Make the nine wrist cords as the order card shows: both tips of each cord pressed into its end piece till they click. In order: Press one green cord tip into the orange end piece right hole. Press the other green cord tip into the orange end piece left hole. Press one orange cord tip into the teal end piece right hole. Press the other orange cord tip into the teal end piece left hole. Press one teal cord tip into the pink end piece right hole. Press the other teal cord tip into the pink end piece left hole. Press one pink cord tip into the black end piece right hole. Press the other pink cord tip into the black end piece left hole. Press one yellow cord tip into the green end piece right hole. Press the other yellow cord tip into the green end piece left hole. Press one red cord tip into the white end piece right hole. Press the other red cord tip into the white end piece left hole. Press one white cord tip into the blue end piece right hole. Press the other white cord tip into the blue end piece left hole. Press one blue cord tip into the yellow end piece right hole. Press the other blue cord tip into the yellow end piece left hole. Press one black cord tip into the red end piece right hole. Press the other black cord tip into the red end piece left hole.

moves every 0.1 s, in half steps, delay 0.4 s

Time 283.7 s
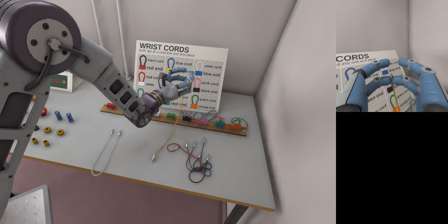C542 R525600413569482570572503430016t518489641i518521644m482508631r482491631e451529327

R458544483487496508500
R474528488493498507500
R485512496
hold
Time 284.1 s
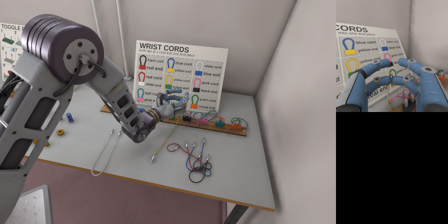C542 R521623411569494572572500431016t518489641i518521644m482508631r482491631e457539336

R500500500
hold
hold
hold
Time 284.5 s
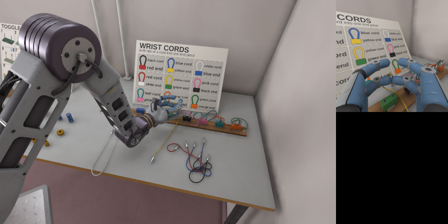C542 R516628409568500573573500432016t518489641i518521644m482508631r482491631e455539337

hold
hold
hold
hold
